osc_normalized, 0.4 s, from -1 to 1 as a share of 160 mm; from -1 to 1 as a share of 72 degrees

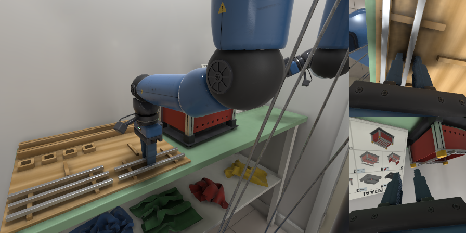R 360 -403 217, 70 49 -51, -57 82 0, 26. L 363 205 27, 1 0 -100, 100 -4 1, 23. Base. Camera -106 443 362, 76 -55 -35, -58 -81 0

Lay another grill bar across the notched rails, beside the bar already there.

[0.000, 0.000, 0.000, 0.000, 0.000, 0.000, 0.44, 0.001, 0.000, 0.011, 0.000, 0.000, 0.000, 0.99, 0.000, 0.000, 0.000]
